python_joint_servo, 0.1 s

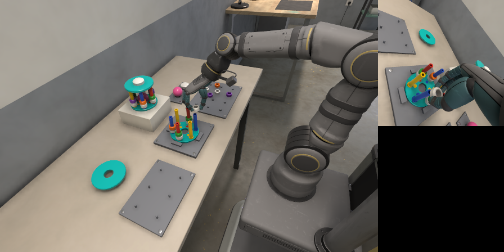R joints 1 -15 -16 119 28 53 -61, 405 -28 123, -1 0 -100, 86 51 -1, 18, tips 13 24 105, 18 54 105, 3 55 106. Torso joints 434. Base. Camera 163 454 545, 36 -63 -68, -90 -44 -7
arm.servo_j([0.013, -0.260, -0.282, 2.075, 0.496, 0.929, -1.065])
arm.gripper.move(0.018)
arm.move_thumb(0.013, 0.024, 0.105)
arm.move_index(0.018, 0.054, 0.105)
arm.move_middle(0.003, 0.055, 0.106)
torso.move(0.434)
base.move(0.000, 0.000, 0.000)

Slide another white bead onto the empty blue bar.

arm.servo_j([0.002, -0.257, -0.268, 2.095, 0.505, 0.900, -1.060])
arm.gripper.move(0.004)
arm.move_thumb(0.014, 0.031, 0.103)
arm.move_index(0.017, 0.051, 0.105)
arm.move_middle(0.003, 0.051, 0.104)
